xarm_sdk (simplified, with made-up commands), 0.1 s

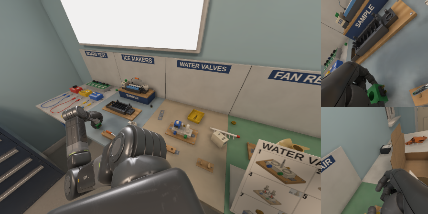R 605 57 334, 49 66 -57, 80 -60 0, 19, tips 17 23 106, 17 71 108, 6 43 74, -10 40 66, -21 39 59. L -238 705 40, -22 13 -97, -52 -86 0, 18, tips 15 -23 124, 17 -70 125, 6 -43 67, -10 -40 60, -21 -39 54. Base. Head 72 38. Camera 34 85 578, 22 75 -62, 95 -30 -3
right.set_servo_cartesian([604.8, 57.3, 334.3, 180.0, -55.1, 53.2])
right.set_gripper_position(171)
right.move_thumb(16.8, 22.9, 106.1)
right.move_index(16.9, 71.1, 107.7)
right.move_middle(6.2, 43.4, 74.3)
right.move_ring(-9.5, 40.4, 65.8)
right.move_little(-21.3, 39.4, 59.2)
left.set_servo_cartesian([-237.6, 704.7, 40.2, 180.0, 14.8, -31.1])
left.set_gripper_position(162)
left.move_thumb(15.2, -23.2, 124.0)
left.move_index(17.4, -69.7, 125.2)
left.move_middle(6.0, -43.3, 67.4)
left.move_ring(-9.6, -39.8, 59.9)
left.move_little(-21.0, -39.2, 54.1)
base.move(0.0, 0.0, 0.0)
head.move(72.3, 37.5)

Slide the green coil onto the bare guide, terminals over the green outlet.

right.set_servo_cartesian([604.8, 57.1, 334.3, 180.1, -55.1, 53.1])
right.set_gripper_position(173)
right.move_thumb(16.7, 22.8, 106.1)
right.move_middle(6.2, 43.5, 74.4)
right.move_ring(-9.5, 40.6, 65.8)
right.move_little(-20.7, 39.2, 58.7)
left.set_servo_cartesian([-220.8, 696.8, 74.7, 179.9, 14.6, -36.5])
left.set_gripper_position(31)
left.move_thumb(18.2, -51.2, 115.0)
left.move_index(19.5, -42.7, 115.3)
left.move_middle(6.0, -43.3, 64.9)
left.move_ring(-9.7, -40.4, 58.1)
left.move_little(-20.8, -39.7, 53.1)
base.move(0.1, 0.0, 0.0)
head.move(72.2, 37.5)
